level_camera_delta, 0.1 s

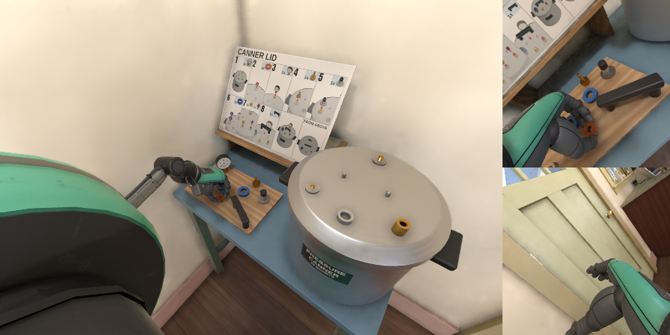R 549 324 -114, 41 16 90, 91 -6 -41, 96, tips 15 -12 123, 21 106 124, 4 106 125, -13 107 122, -28 104 102. L -148 568 474, 0 100 0, -76 0 -65, 20, tips 15 -28 124, 24 -64 126, 6 -62 126, -10 -40 60, -21 -39 55. Base. Head 38 38. Camera 606, -5 68 73, 100 7 0

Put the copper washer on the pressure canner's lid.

L501472499500502500486t501488496i499505498m500507497r500499497l500499498 B500500500
